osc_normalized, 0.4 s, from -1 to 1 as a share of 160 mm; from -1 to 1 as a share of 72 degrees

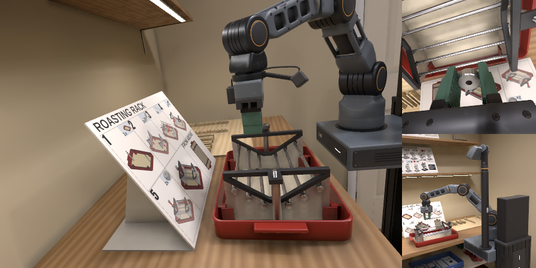R 460 383 184, 0 0 -100, 14 99 0, 29. Base. Camera 486 909 332, 17 -95 -28, -98 -13 -14

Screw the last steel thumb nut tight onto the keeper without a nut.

[-0.048, 0.258, 0.008, -0.005, 0.000, 0.215, 1.00, 0.000, 0.000, 0.000]
